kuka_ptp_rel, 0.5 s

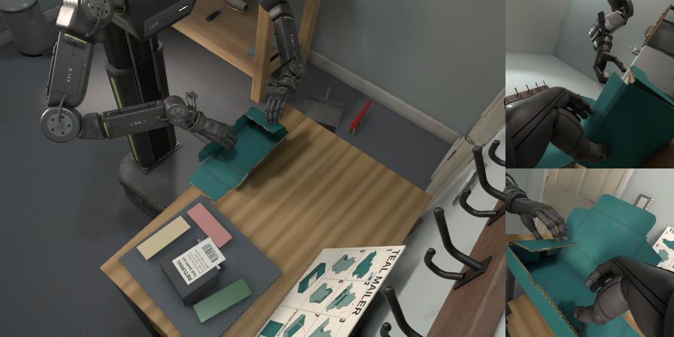R joints 21 50 -56 123 20 -44 54, 426 -82 902, 7 35 -93, 92 34 20, 31, tips 12 18 105, 17 61 105, 4 61 105, -10 61 102, -23 63 92. L joints 32 47 -66 87 -16 34 45, 482 87 890, 39 -63 -67, -2 73 -69, 50, tips 12 -8 105, 18 -70 106, 3 -71 105, -11 -71 103, -23 -74 92. Torso joints 799. Base. Camera 928 -659 1868, -31 47 -83, 77 64 7

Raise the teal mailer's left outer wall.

R: PTP_REL {A1 9.27, A2 5.90, A3 -2.98, A4 -15.82, A5 28.66, A6 7.72, A7 -8.30}
L: PTP_REL {A1 0.04, A2 0.02, A3 -0.01, A4 0.02, A5 0.00, A6 -0.01, A7 0.05}
L: GRIP(49.5)
L: SET_index({index_x -0.9, index_y -0.9, index_z 0.0})
